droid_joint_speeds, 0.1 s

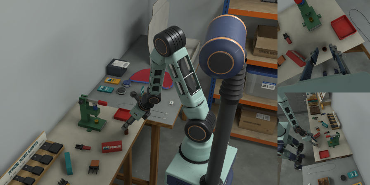R joints -4 21 -26 146 -49 -23 -143, 431 -104 73, 51 -3 -86, -7 -100 -1, 46. Torso joints 399. Base. Camera -209 946 1121, 40 -72 -57, -87 -49 1

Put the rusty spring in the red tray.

[-0.06, 0.46, -0.05, -0.07, 0.32, -0.37, -0.20, 0.67, 0.001, 0.000, 0.000, 0.00]
